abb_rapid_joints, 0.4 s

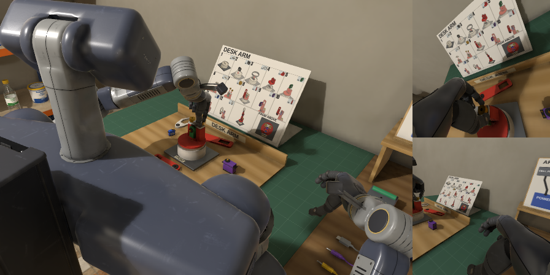R joints 106 52 -57 118 97 -77 7, 383 -331 149, 29 53 -79, 95 -3 32, 68, tips 15 5 124, 24 89 125, 6 88 125, -10 40 66, -22 39 59. L joints 21 88 -68 86 51 -96 60, 576 73 145, 0 1 -100, -100 -10 0, 7, tips 15 -31 124, 15 -64 125, 6 -43 74, -10 -40 66, -21 -39 59. Torso joints 460. Base. Camera -221 -310 657, 76 35 -55, 43 -90 3
T_ROB_R: MoveAbsJ [106.3,51.8,-56.7,118.1,96.9,-76.5,6.8], vmax, fine, tool0;
T_ROB_R: g_MoveTo 67.9;
T_ROB_R: Set_thumb [15.2,5.3,124.0];
T_ROB_R: Set_index [24.2,88.5,125.5];
T_ROB_R: Set_middle [6.3,88.0,125.2];
T_ROB_R: Set_ring [-9.9,40.2,66.0];
T_ROB_R: Set_little [-21.6,39.3,59.2];
T_ROB_L: MoveAbsJ [21.0,87.9,-67.5,85.8,51.3,-96.3,60.1], vmax, fine, tool0;
T_ROB_L: g_MoveTo 7.0;
T_ROB_L: Set_thumb [15.0,-31.4,124.1];
T_ROB_L: Set_index [15.3,-63.5,124.9];
T_ROB_L: Set_middle [6.5,-43.2,74.1];
T_ROB_L: Set_ring [-10.0,-40.0,65.8];
T_ROB_L: Set_little [-21.2,-39.2,59.1];
Set_torso [459.8];
Set_base [0.0,0.0,0.0];

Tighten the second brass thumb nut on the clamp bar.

T_ROB_R: MoveAbsJ [106.4,51.6,-57.0,118.1,96.7,-76.5,6.6], vmax, fine, tool0;
T_ROB_R: g_MoveTo 68.2;
T_ROB_R: Set_thumb [15.4,5.5,124.0];
T_ROB_R: Set_index [24.2,88.7,125.5];
T_ROB_R: Set_middle [6.3,87.9,125.2];
T_ROB_R: Set_ring [-9.9,40.3,66.0];
T_ROB_R: Set_little [-21.2,39.1,58.6];
T_ROB_L: MoveAbsJ [28.0,82.3,-59.6,79.7,73.2,-81.8,2.4], vmax, fine, tool0;
T_ROB_L: g_MoveTo 0.0;
T_ROB_L: Set_thumb [16.2,-49.5,118.6];
T_ROB_L: Set_index [17.9,-48.8,119.5];
T_ROB_L: Set_middle [6.5,-43.2,68.7];
T_ROB_L: Set_ring [-9.9,-39.9,60.4];
T_ROB_L: Set_little [-20.2,-40.2,55.2];
Set_torso [461.0];
